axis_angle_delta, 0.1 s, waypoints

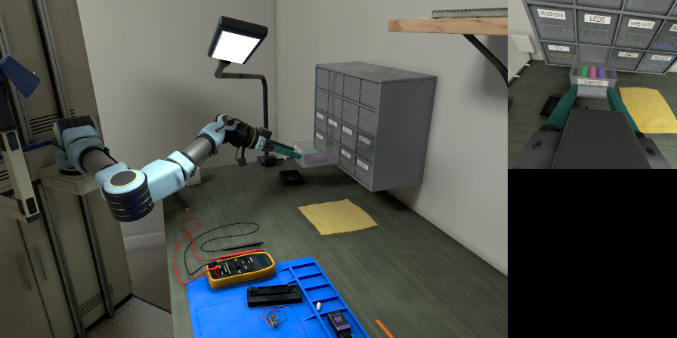R 518 -689 139, 64 -65 -42, -71 -70 0, 55. Camera -512 -1164 541, 79 48 -37, 50 -86 -4

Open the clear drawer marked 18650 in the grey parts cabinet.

position: 0.1 0.0 0.0; rotation: 0.12 -0.13 0.98 0.9; gripper: 7.0
